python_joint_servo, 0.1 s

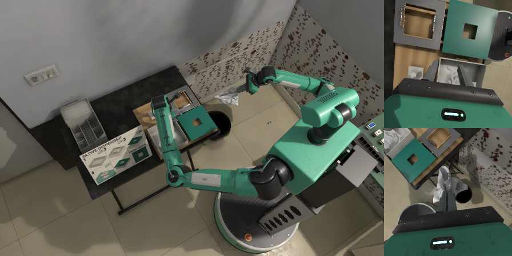R joints 25 45 -34 124 -129 76 8, 533 -180 904, 42 40 -82, 68 -73 -1, 2. L joints 53 30 -47 75 72 -94 109, 673 197 862, -8 -34 -94, -97 22 0, 51. Torso joints 650. Base. Camera 67 758 2383, 28 -35 -89, -68 -73 6
right.servo_j([0.436, 0.780, -0.587, 2.172, -2.256, 1.329, 0.139])
right.gripper.move(0.002)
left.servo_j([0.916, 0.517, -0.814, 1.318, 1.260, -1.644, 1.908])
left.gripper.move(0.051)
torso.move(0.650)
base.move(0.000, 0.000, 0.000)

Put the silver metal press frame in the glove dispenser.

right.servo_j([0.436, 0.781, -0.587, 2.174, -2.256, 1.329, 0.140])
right.gripper.move(0.003)
left.servo_j([0.977, 0.409, -0.875, 1.189, 1.215, -1.605, 1.913])
